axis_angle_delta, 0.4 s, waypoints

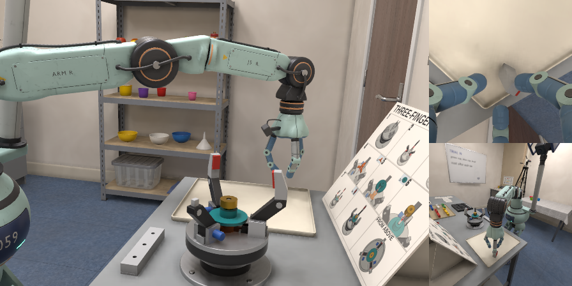R 598 341 73, 0 0 -100, -39 92 0, 33, tips 0 -25 147, 21 12 147, -21 13 147. Base. Camera 595 -646 372, -18 95 -24, 98 20 4

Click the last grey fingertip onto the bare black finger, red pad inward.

position: -0.2 0.1 -4.5; rotation: 0.00 -0.64 -0.77 0.6; gripper: 3.4; index: 0.1 0.1 0.0; middle: -0.1 0.1 0.0
base: 0.0 0.0 0.0
